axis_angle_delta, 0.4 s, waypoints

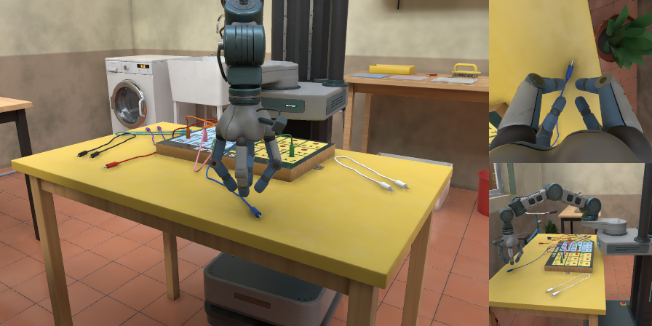R 678 196 58, 0 0 -100, 34 -94 0, 32, tips 0 -26 157, 25 0 157, 0 26 157, -26 0 157. Base. Camera 1364 547 349, -85 -44 -31, -46 89 -1

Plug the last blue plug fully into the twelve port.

position: 0.8 1.3 -0.7; rotation: 0.00 0.00 -1.00 23.8; gripper: 3.2; thumb: 0.0 0.0 0.0; index: 0.0 0.0 0.0; middle: 0.0 0.0 0.0; ring: 0.0 0.0 0.0
base: 0.0 0.0 0.0
